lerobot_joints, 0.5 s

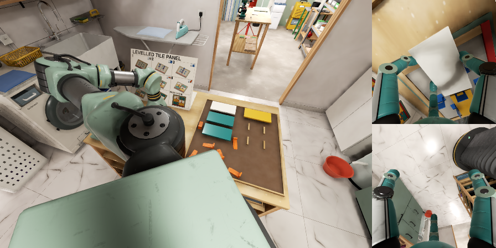R joints -9 101 12 114 -113 107 82, 345 -476 267, 0 0 -100, 0 100 0, 142, tips 0 -82 147, 71 41 147, -71 41 147. L joints 90 128 -115 112 -117 80 -166, 81 585 74, 1 -10 -99, -61 -79 8, 83, tips 0 61 146, 36 -23 146, -38 -24 146. Torso joints 491. Base. Head 71 50. Camera 47 73 643, 21 61 -76, 95 -33 0
{"right_j1.pos": -9.2, "right_j2.pos": 101.2, "right_j3.pos": 12.2, "right_j4.pos": 114.4, "right_j5.pos": -112.6, "right_j6.pos": 106.7, "right_j7.pos": 82.4, "right_grip.pos": 100, "right_thumb_x.pos": 0.0, "right_thumb_y.pos": -81.8, "right_thumb_z.pos": 146.7, "right_index_x.pos": 70.7, "right_index_y.pos": 40.8, "right_index_z.pos": 146.7, "right_middle_x.pos": -70.7, "right_middle_y.pos": 40.8, "right_middle_z.pos": 146.7, "left_j1.pos": 90.5, "left_j2.pos": 127.9, "left_j3.pos": -115.3, "left_j4.pos": 112.3, "left_j5.pos": -116.8, "left_j6.pos": 80.4, "left_j7.pos": -166.2, "left_grip.pos": 58, "left_thumb_x.pos": 0.0, "left_thumb_y.pos": 61.4, "left_thumb_z.pos": 145.8, "left_index_x.pos": 35.9, "left_index_y.pos": -23.1, "left_index_z.pos": 145.9, "left_middle_x.pos": -37.7, "left_middle_y.pos": -23.6, "left_middle_z.pos": 146.1, "t1.pos": 491.4, "forward.pos": 0.0, "left.pos": 0.0, "turn_left.pos": 0.0, "pan.pos": 71.0, "tilt.pos": 49.8}

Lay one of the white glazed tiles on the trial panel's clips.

{"right_j1.pos": -9.4, "right_j2.pos": 100.8, "right_j3.pos": 12.0, "right_j4.pos": 114.6, "right_j5.pos": -113.0, "right_j6.pos": 106.4, "right_j7.pos": 82.6, "right_grip.pos": 100, "right_thumb_x.pos": 0.0, "right_thumb_y.pos": -81.8, "right_thumb_z.pos": 146.7, "right_index_x.pos": 70.7, "right_index_y.pos": 40.8, "right_index_z.pos": 146.7, "right_middle_x.pos": -70.7, "right_middle_y.pos": 40.8, "right_middle_z.pos": 146.8, "left_j1.pos": 92.2, "left_j2.pos": 128.4, "left_j3.pos": -119.6, "left_j4.pos": 112.5, "left_j5.pos": -119.1, "left_j6.pos": 75.3, "left_j7.pos": -162.9, "left_grip.pos": 48, "left_thumb_x.pos": 0.0, "left_thumb_y.pos": 35.4, "left_thumb_z.pos": 144.3, "left_index_x.pos": 29.7, "left_index_y.pos": -4.7, "left_index_z.pos": 142.8, "left_middle_x.pos": -32.3, "left_middle_y.pos": -6.2, "left_middle_z.pos": 143.1, "t1.pos": 495.6, "forward.pos": -0.1, "left.pos": 0.0, "turn_left.pos": 0.0, "pan.pos": 70.9, "tilt.pos": 49.8}
